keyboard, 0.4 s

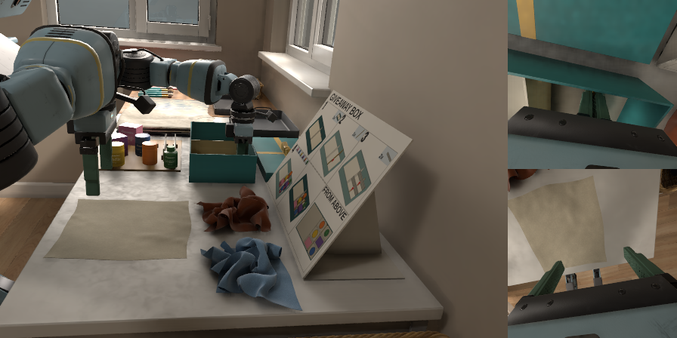R -249 294 701, 0 100 0, 14 0 -99, 110. L -10 414 1142, 0 100 0, 12 0 -99, 3. Base. Camera 444, 3 35 94, 100 -7 0

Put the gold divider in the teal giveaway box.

L> z15
